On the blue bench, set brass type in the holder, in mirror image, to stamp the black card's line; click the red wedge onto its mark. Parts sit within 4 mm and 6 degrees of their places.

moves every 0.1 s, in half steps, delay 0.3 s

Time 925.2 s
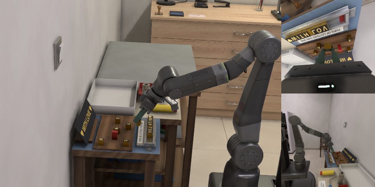C522 R505702672448585508485500401021e620615657

R520498480500418500500
R523500479500414500500
R525500479500410500500
R526500482500410500500
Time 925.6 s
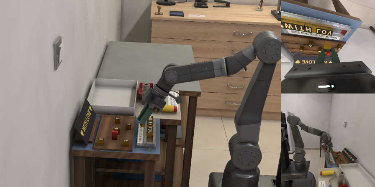C522 R509702668452585479540500409021e618615656

R525502484503412499500
R525508486503422499500
R519516488500434500500
R514520492498454499500
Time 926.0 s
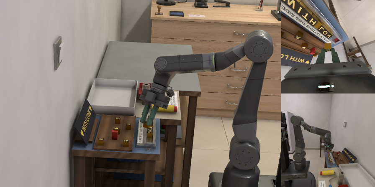C522 R514702664475585454588500452021e607615658

R510522495500472500500
R505518498500486500500
R503512499
hold
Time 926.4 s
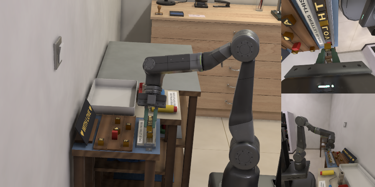C522 R518706662496585448600500492021e598616660

R503500499
hold
hold
R500506500
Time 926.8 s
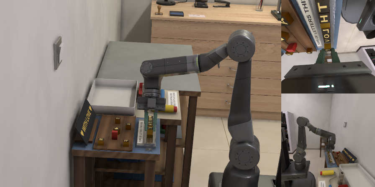C522 R518708662498585448600500496021e597616661

R500514500
R500520500
R500518500502500501500
R500516500
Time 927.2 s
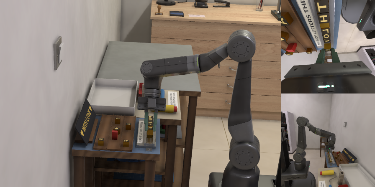C522 R518709662498585448600500496021e596616661

R502512501
R502510501
R501506503
R500502504
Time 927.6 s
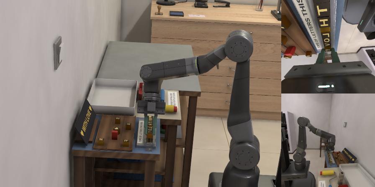C522 R518713662498586448600500496021e595616661

R500500504
R501500503
hold
hold
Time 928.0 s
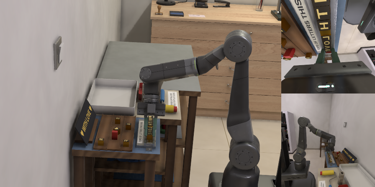C522 R518714663498586448600500496021e594617661

R501500503500500500512
hold
hold
hold
hold
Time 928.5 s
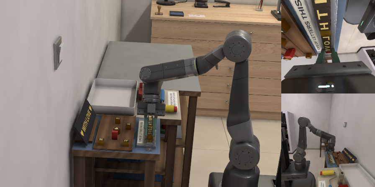C522 R518714663498585448600500496021e594617662

hold
R503494499
R503482499
R500470500
R496460500500502500500
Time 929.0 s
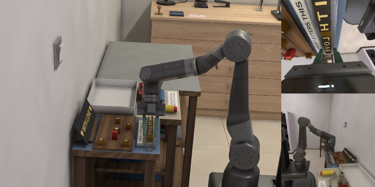C522 R518714663498585448600500496033e594617662

R483460504500508500500
R466470511500516500500
R442484519498526499500
R419494527497536501500
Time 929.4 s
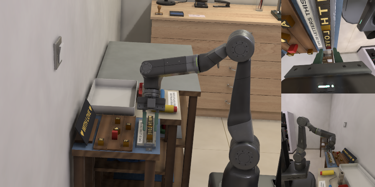C522 R517706664497585448600500494033e597616661

R404502532497544501500
R400506533497546501500
R410510528497540503500
R431512523499532504500
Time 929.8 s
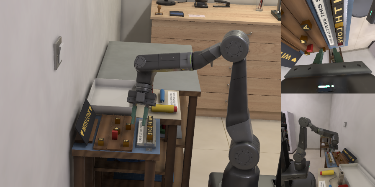C522 R501704669484585449595500469033e589618663

R458512516499522502500
R478508507
R492504503499504502500
hold
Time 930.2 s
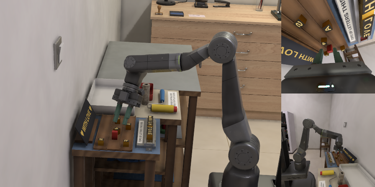C522 R485707674472584453585500448033e580620666

hold
R501498498
hold
R503504499
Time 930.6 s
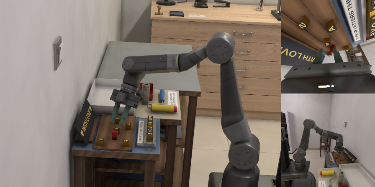C522 R484708675470583454584500446033e580620666

R503514499
R501522498
R500528500
R502526501
R503518499
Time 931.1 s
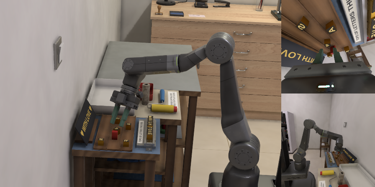C522 R484710675470583454584500446033e579621666

R503510499502500501481
hold
hold
hold
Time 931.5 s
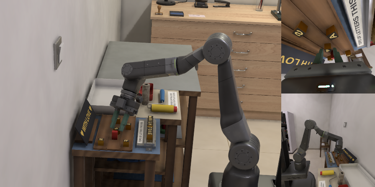C522 R484715675470584454584500446033e577621667

hold
hold
hold
R501498498500500500492
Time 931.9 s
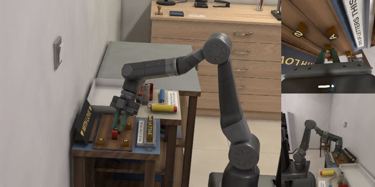C522 R484715675470584454584501446021e577621667

R501490498
R500476500
R504460500
R508444497500498500500
R521444489500492500500
R542460479500482500500
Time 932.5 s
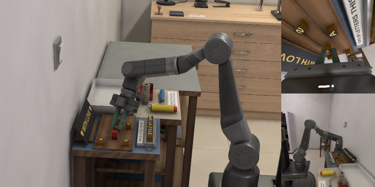C522 R484711675470584454584501446021e579621666

R568480466500470500500
R595492452500458500500
R608502447500452500500
R607510448499452497500
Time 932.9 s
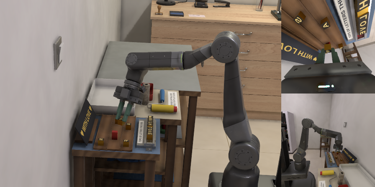C522 R493702670476584451590501457021e586618664

R586518460499460497500
R559522473501472498500
R533522485500484500500
R515516493
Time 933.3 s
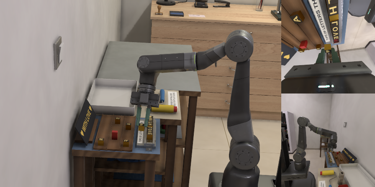C522 R514704660494584446599500489021e597616661

hold
R500502500
R500500500
hold
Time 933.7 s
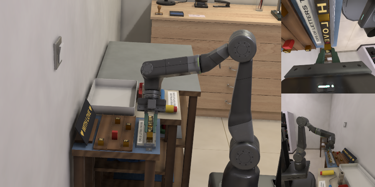C522 R518708658498584445600500496021e598616660

hold
R501506498
R501514498
R500518500
R500518500
R502516501
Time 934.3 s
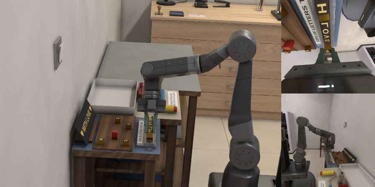C522 R518709658498584445600500496021e597616660

R502514501
R501510503
R500504504
R500502504
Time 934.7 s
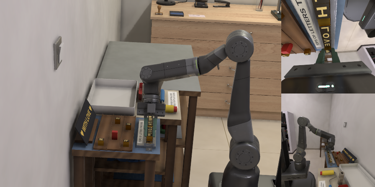C522 R518713658498584445600500496021e595616661

R500500504
hold
hold
hold
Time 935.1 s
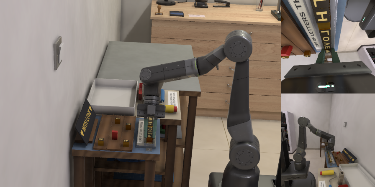C522 R518714659498584445600500496021e594617661

R503500499500500500512
hold
hold
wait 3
R500492500
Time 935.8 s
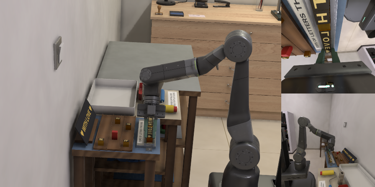C522 R518714659498584445600500496025e594616661

R500482500
R498470499
R496460500
R485460501
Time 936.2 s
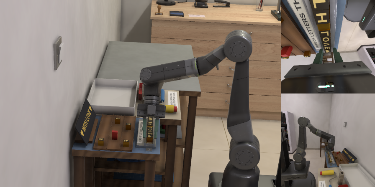C522 R518713659498584445600500496033e595616661

R467472503
R442486506
R418496508
R403502508
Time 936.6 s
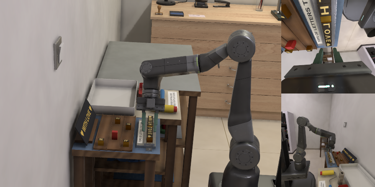C522 R516705659497584446600500496033e595616661

R398504509
R411506509
R433508507
R458508503
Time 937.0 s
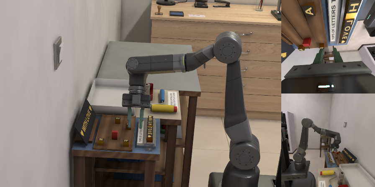C522 R495705661498584445600500496033e578621664

R478504502
R493500502
hold
hold
